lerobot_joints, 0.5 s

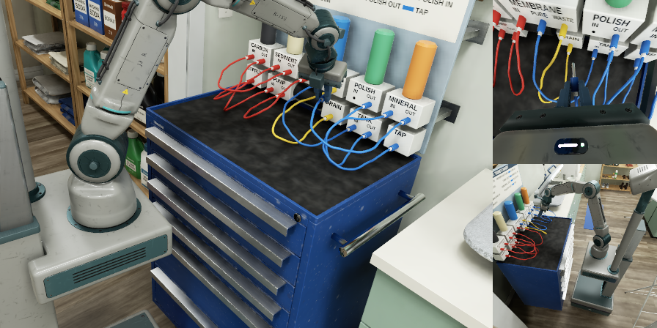R joints 29 19 17 94 19 45 -50, 634 -85 154, 45 22 -87, 42 -91 0, 14. Torso joints 508. Base. Camera -207 -839 588, 54 67 -51, 81 -58 8
{"j1.pos": 29.1, "j2.pos": 18.8, "j3.pos": 16.9, "j4.pos": 94.5, "j5.pos": 18.8, "j6.pos": 45.3, "j7.pos": -49.7, "grip.pos": 13, "t1.pos": 507.8, "forward.pos": 0.0, "left.pos": 0.0, "turn_left.pos": 0.0}

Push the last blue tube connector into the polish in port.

{"j1.pos": 17.3, "j2.pos": 23.7, "j3.pos": 8.2, "j4.pos": 89.4, "j5.pos": 9.1, "j6.pos": 38.4, "j7.pos": -23.3, "grip.pos": 0, "t1.pos": 507.8, "forward.pos": 0.0, "left.pos": 0.0, "turn_left.pos": 0.0}
